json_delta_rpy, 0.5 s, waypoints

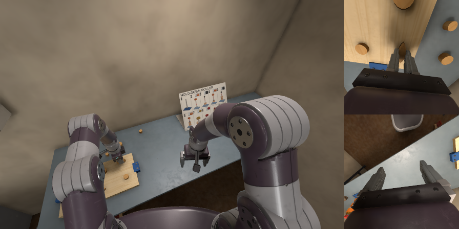R 330 -117 248, 0 0 -100, 0 100 0, 94. L 471 299 47, 0 -1 -100, 94 35 0, 18. Base. Camera 25 -3 860, 72 -3 -69, -5 -100 0

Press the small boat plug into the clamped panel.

{"right": {"position": {"x": -0.1, "y": -0.1, "z": 0.0}}, "left": {"position": {"x": -0.3, "y": -0.7, "z": -6.3}, "grip": 0.00}, "base": {"forward": 0.1, "left": 0.1, "turn_left": 0.0}}
